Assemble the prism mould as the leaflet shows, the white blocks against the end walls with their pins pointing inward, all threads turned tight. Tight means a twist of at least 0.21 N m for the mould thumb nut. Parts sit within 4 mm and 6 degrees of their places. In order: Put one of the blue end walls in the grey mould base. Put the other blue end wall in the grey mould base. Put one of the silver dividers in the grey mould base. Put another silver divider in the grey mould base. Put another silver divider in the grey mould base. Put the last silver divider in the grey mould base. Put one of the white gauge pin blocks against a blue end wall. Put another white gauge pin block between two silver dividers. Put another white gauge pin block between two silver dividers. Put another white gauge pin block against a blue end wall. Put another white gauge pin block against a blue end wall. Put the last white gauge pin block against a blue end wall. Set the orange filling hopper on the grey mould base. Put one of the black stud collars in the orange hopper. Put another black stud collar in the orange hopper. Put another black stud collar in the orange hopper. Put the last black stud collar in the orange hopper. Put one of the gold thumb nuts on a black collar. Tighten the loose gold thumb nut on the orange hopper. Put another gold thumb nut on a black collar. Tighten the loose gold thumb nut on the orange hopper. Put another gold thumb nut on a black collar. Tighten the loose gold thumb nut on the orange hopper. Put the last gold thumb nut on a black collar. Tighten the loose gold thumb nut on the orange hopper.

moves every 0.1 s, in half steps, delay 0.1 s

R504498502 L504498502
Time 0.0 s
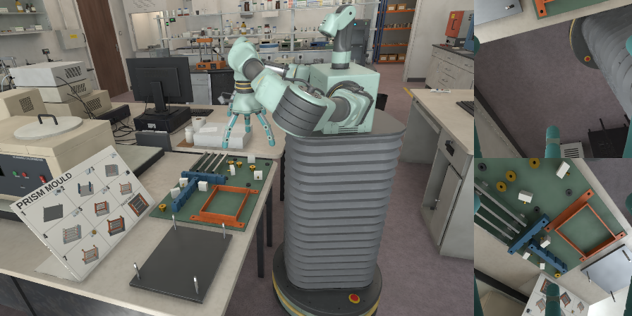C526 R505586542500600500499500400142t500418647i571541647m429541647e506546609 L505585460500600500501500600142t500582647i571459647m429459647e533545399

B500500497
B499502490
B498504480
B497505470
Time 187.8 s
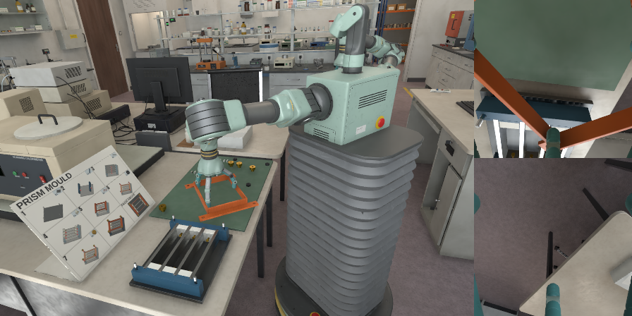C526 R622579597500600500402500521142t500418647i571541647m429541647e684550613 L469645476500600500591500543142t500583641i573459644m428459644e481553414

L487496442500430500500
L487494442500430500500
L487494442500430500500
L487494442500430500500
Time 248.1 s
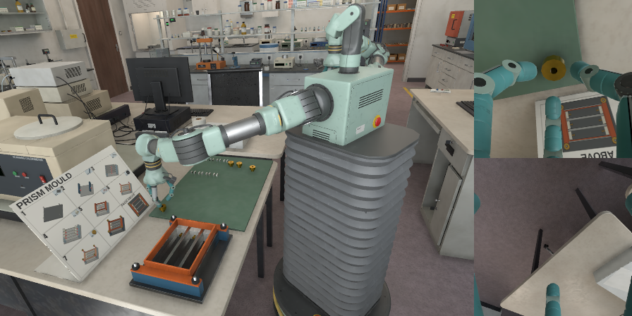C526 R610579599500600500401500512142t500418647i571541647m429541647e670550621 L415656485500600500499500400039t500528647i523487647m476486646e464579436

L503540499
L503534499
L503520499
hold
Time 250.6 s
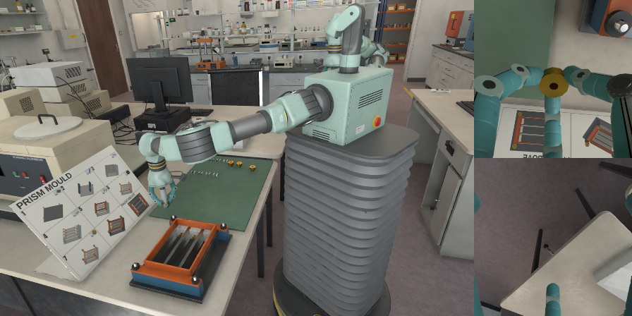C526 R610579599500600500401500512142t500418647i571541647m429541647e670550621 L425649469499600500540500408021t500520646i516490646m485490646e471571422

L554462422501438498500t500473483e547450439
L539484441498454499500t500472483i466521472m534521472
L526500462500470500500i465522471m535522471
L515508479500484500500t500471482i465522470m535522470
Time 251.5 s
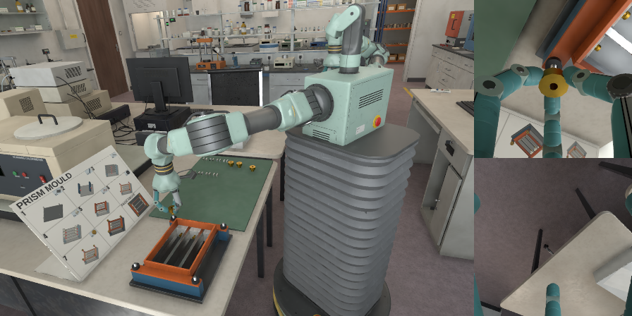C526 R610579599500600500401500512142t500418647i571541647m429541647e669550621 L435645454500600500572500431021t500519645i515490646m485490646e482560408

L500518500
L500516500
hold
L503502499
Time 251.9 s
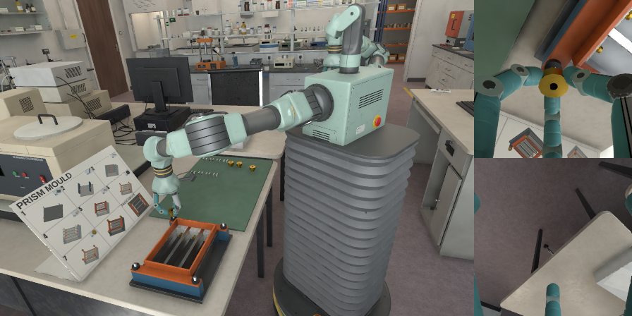C526 R610579599500600500401500512142t500418647i571541647m429541647e670550621 L435648454501600500572499431021t500519645i515490646m485490646e480561409

hold
hold
hold
L503498499500534500500
L503498499500570500500
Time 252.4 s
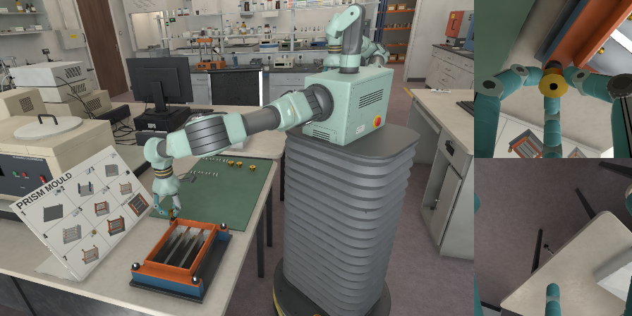C526 R610579599500600500401500512142t500418647i571541647m429541647e670550621 L434648454501600500572499431021t500519645i515490646m485490646e480561409

L503498499500608500500
L503498499500628500500
L504498497500642500500
L504498497500646500500
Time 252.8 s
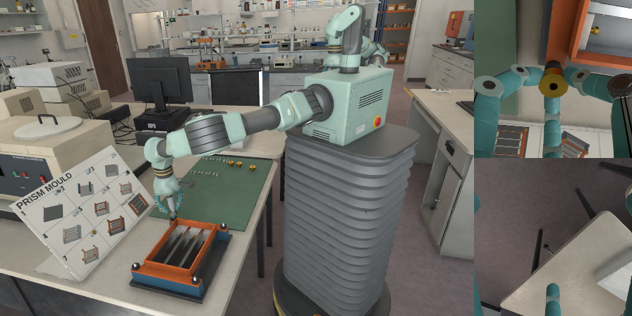C526 R610579599500600500401500512142t500418647i571541647m429541647e670550621 L435648454501600500527499404021t500519645i515490646m485490646e480560409

L504498497500648500500i466523470
L504498497500648500500e501502498
L504498497502648501500
L504498497502646501500
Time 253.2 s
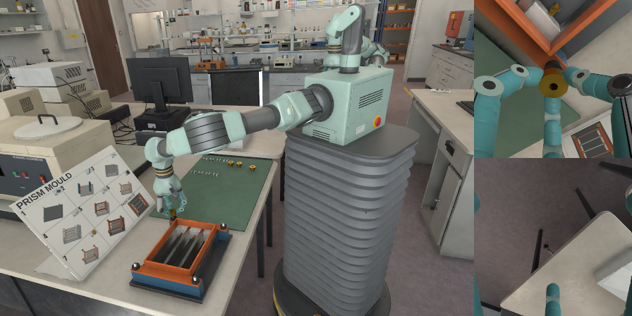C526 R610579599500600500401500512142t500418647i571541647m429541647e670550621 L435648454500600499442500418021t500519645i515490646m485490646e480560410

L502498496499646502500
L502498496499648502500
L502498496499648502500
L501498498500648500500
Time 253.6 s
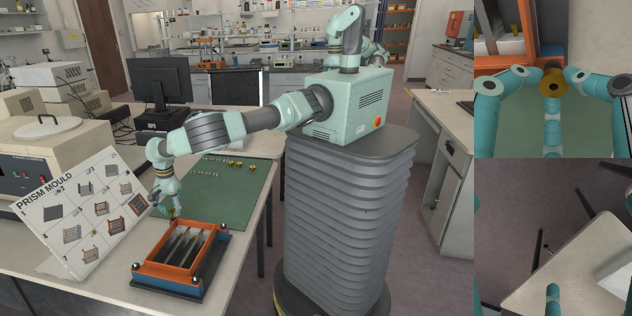C526 R610579599500600500401500512142t500418647i571541647m429541647e670550621 L435648454500600500400500493021t500519645i515490646m484491646e480559409

L501498498500648500500
L501498498500648500500i467524471e500502500
L501498498502648501500
L501498498502648501500
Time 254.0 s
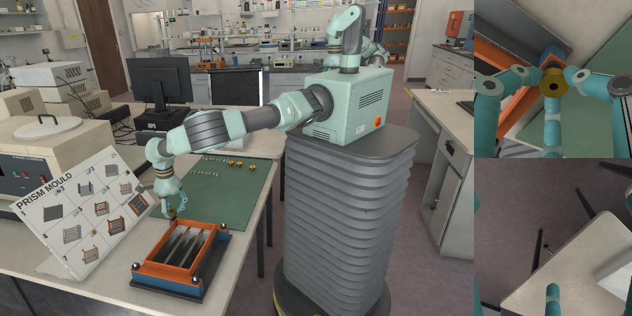C526 R610579599500600500401500512142t500418647i571541647m429541647e669550621 L435648454500600500432500573021t500519645i515490646m484491646e480558410

L501498498502648501500
L501498498499648502500
L500498500499646502500
L502500501499646502500
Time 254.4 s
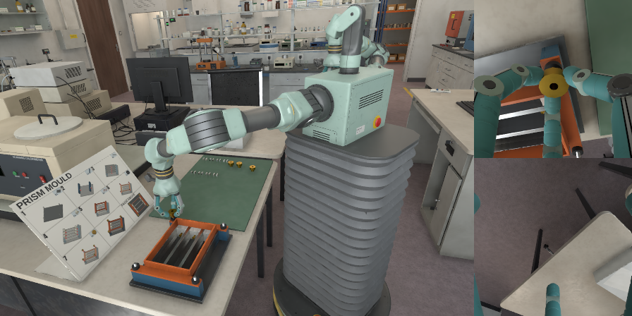C526 R610579599500600500401500512142t500418647i571541647m429541647e669550621 L435648454500600501514499599021t500519645i516491646m485491646e480558410

L502500501500648500500e496506503
L503498499500644500500
L503498499501628498500
L503500499500602500500
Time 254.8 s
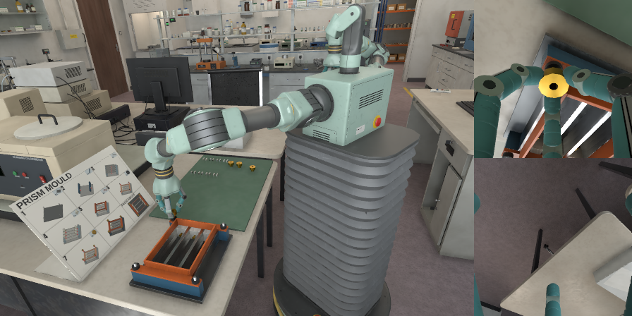C526 R610579599500600500401500512142t500418647i571541647m429541647e669550621 L435648454500600500585500552021t500519645i516491646m485490646e480558410

L503498499500564500500
hold
hold
hold
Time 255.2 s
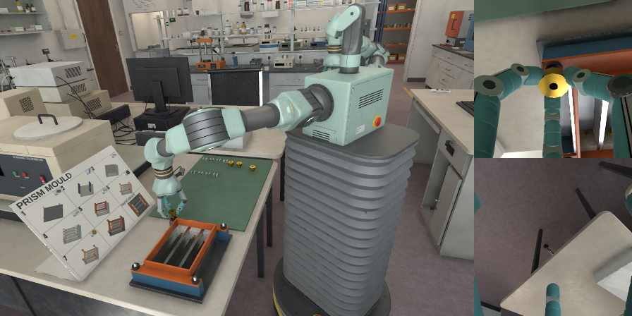C526 R610579599500600500401500512142t500418647i571541647m429541647e670550621 L434648454500600500600500508021t500519645i516491646m485490646e480557410

hold
Lt500484492i481514488m519513488
L503496499t500501500i499500500m501500500
L503496499500498500500t500502500i501499500m499499500
L503496499500490500500t500502500i502499500m498499500
L503496499500462500500t500503500i502499500m498499500
L503496499502430501500t500503500i502499500m497499500
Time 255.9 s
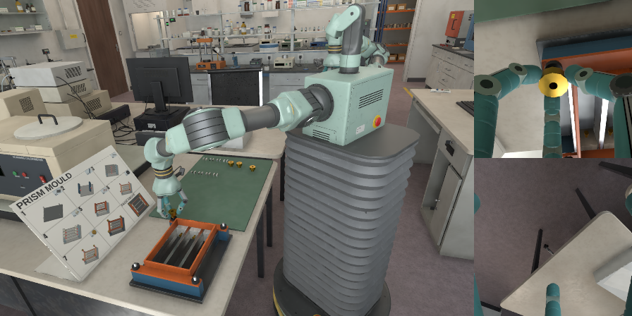C526 R610579599500600500401500512142t500418647i571541647m429541647e670550621 L435648454501600500600500509026t500522646i518489646m483489646e480557410

L503496499502396501500t500502500
L503494499500374500500i503499500m497498500
L503496499500360500500t500501500i503499500m497499500e502508496
L503496499500356500500
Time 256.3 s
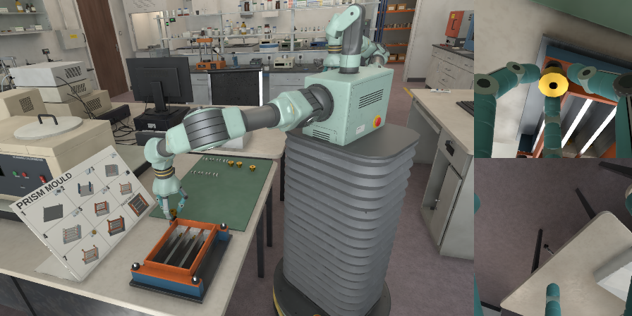C526 R610579599500600500401500512142t500418647i571541647m429541647e670550621 L435648454500600501581500559032t500525646i520488646m480488646e480557410

L504496500500354500500t500501501
L504496500500354500500t500501501i501499500m499500500
L503496499500354500500
L503496499500354500500
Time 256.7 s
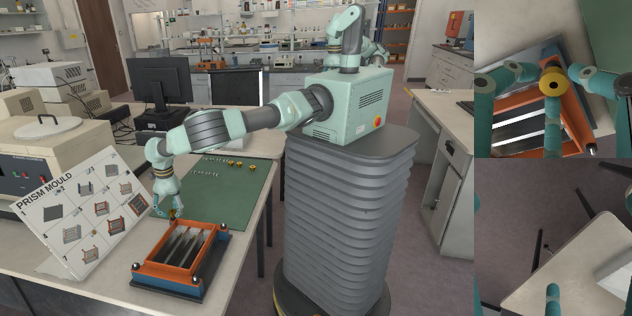C526 R610579599500600500401500512142t500418647i571541647m429541647e670550621 L435648454500600500507500600035t500526647i523487646m478487646e480558409

L503496499500354500500
L504498500500354500500
L502498501500356500500e497512501
L502496501500356500500
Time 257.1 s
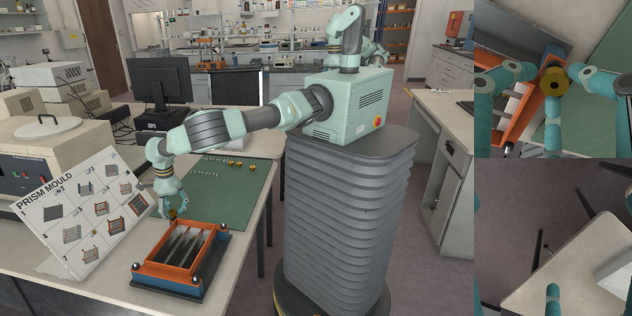C526 R610579599500600500401500512142t500418647i571541647m429541647e669550621 L435648454500600500427500569036t500526647i523487647m478487646e480558409

L502496501500356500500
L503496499500354500500
L504498500501354498500
L502496501501354498500
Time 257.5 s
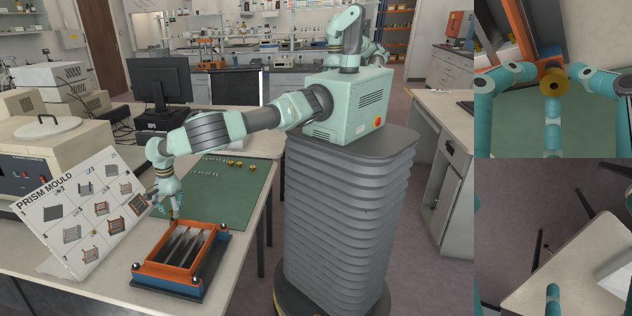C526 R610579599500600500401500512142t500418647i571541647m429541647e670550621 L435648454500600500401500489036t500526647i523487647m478487646e481559409

L502496501500354500500
L502496501500354500500
L503498499500354500500e497510501
L503498499500356500500
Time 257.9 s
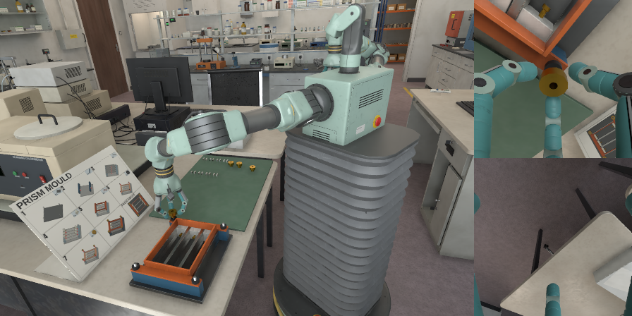C526 R610579599500600500401500512142t500418647i571541647m429541647e670550621 L435648454500600500446500416036t500526647i523487647m478487646e480559409

L502498501500356500500
L503498499500358500500
L503498499500374500500
L501496498500398500500
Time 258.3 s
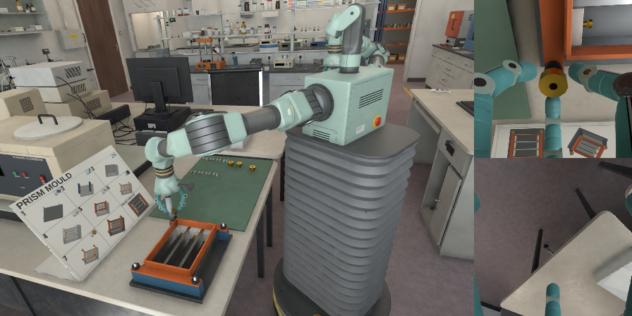C526 R610579599500600500401500512142t500418647i571541647m429541647e670550621 L435648454500600500529500404036t500526647i523487647m477487646e481560409

L503496499500438500500
L502496501500470500500
hold
hold
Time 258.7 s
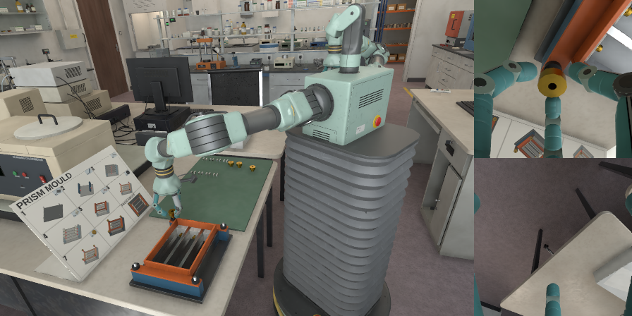C526 R610579599500600500401500512142t500418647i571541647m429541647e670550621 L435648454500600500569500428036t500526647i523487647m478487646e481560409

hold
L503498499500498500500t500495500i497502500m503502500
L503498499500496500500i496502500m504502500
L503498499500498500500t500494500i496502500m504502500
L503498499500504500500t500495500i496502500m504502500
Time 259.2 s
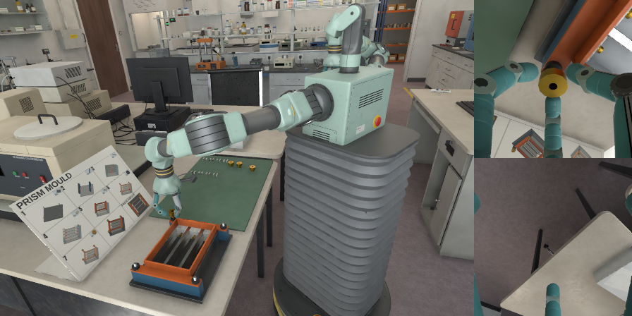C526 R610579599500600500401500512142t500418647i571541647m429541647e670550621 L435648454500600500570500429031t500523647i521488647m479488646e481560409

L503496499500510500500t500496500i496503500m504502500
L503496499502518501500t500499500i496503500m499500500
L503496499502542501500t500493497i492505496m508505496
L503498499500572500500t500482491i479512487m522513487
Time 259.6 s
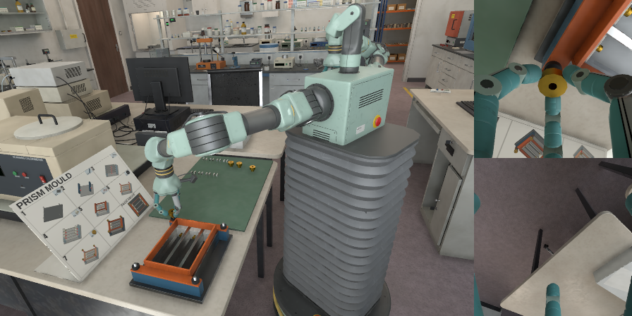C526 R610579599500600500401500512142t500418647i571541647m429541647e670550621 L435648454500600500567500426026t500520647i518489647m481489647e481560409

L501498498499606502500t500479489i477514485m525514485
L501496498499628502500t500482490i481513487m522512487e496506503
L503496499502640501500t500483491i481513488
L502496501500644500500t500482491i480514487m523513487
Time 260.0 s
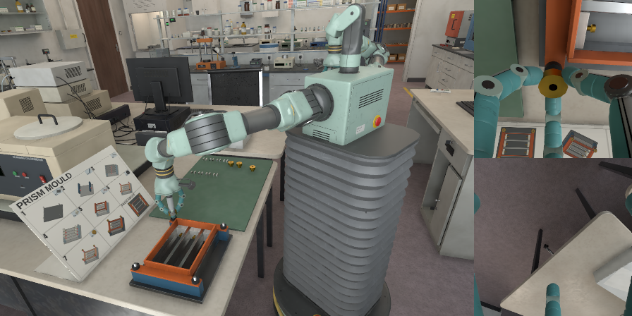C526 R610579599500600500401500512142t500418647i571541647m429541647e670550621 L435648454500600500518500402022t500518646i516489646m482490646e481560409

L502496501500646500500m522512487
L502496501500646500500t500479489i477515485m526514484
L504496502500646500500t500477487i474517482m528516481
L504496500502646501500t500475485i472518479m530517478
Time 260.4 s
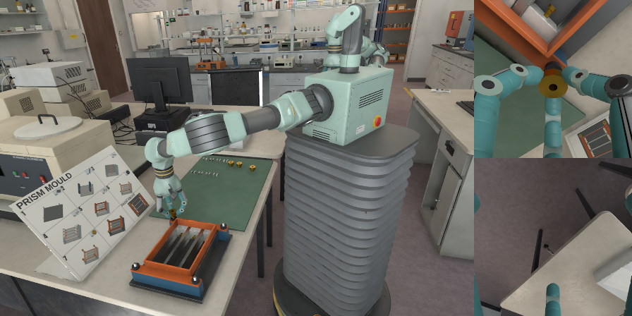C526 R610579599500600500401500512142t500418647i571541647m429541647e670550621 L435648454500600500437500423022t500518646i516490646m483490646e480560409

L504496500502646501500
L504496500500646500500m530517479
L504496500499646502500e501504498
L504496500500646500500t500474485i472518478m530518478
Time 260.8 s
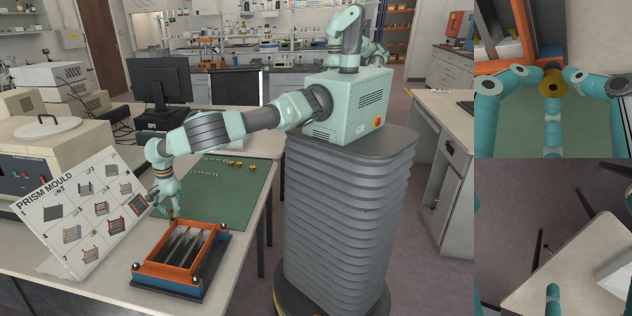C526 R610579599500600500401500512142t500418647i571541647m429541647e670550621 L435648454500600500400500499022t500518646i516490646m483490646e480559409

L504496500500646500500
L505496498500646500500
L505496498500646500500
L505496498500646500500
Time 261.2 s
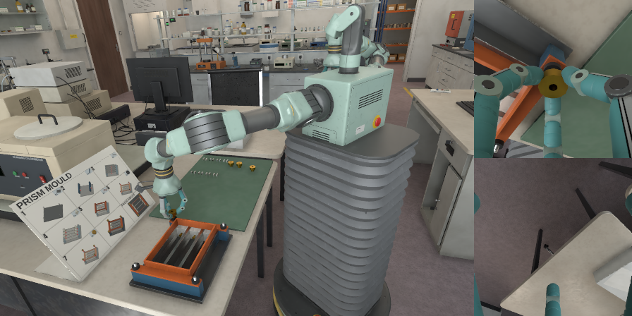C526 R610579599500600500401500512142t500418647i571541647m429541647e670550621 L434648454500600500436500577022t500518646i516490646m483490646e480559409

L505496498500646500500
L505496498500646500500
L505496498500646500500
L505496498500646500500e500500500
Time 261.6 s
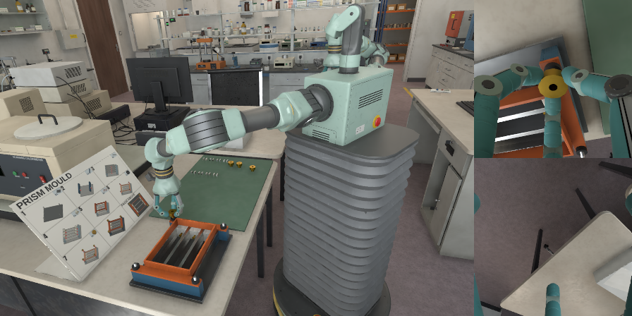C526 R610579599500600500401500512142t500418647i571541647m429541647e670550621 L435648454500600500518500598022t500518646i516490646m483490646e480558410

L504496497500646500500
L504496497500644500500
L504496497500626500500
L504496497499602502500
